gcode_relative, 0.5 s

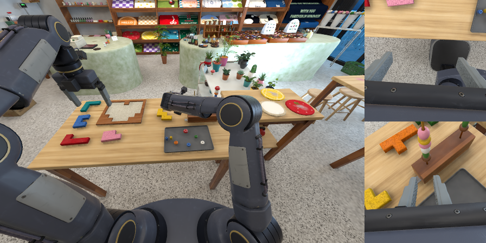R 628 -30 175, 59 -38 -71, -55 -84 0, 27. L 433 342 377, 0 0 -100, 0 -100 0, 110. Camera 53 0 669, 69 -1 -73, -1 -100 0

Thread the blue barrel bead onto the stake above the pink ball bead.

T1 G91 G1 X-60.3 Y70.4 Z-50.6 A-0.5 B0.1 C-18.1 S26.9
T2 G91 G1 X0.5 Y0.3 Z-0.3
